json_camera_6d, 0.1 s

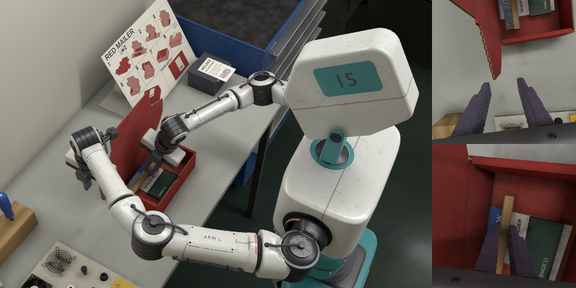R -206 78 1781, -35 45 82, 81 58 3, 15. L -331 127 1576, -9 51 85, 87 45 -19, 45. Base. Camera 1477, 6 -63 -78
{"right": {"position": [-0.206, 0.078, 1.781], "rotation": [0.462, -0.675, 0.575, 0.813, 0.581, 0.029], "gripper": 0.015}, "left": {"position": [-0.331, 0.127, 1.576], "rotation": [0.483, -0.727, 0.487, 0.871, 0.454, -0.187], "gripper": 0.045}, "base": [0.000, 0.000, 0.000]}

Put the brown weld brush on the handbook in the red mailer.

{"right": {"position": [-0.206, 0.077, 1.781], "rotation": [0.463, -0.674, 0.576, 0.812, 0.582, 0.030], "gripper": 0.030}, "left": {"position": [-0.331, 0.127, 1.576], "rotation": [0.484, -0.727, 0.487, 0.871, 0.454, -0.187], "gripper": 0.045}, "base": [0.000, 0.000, 0.000]}
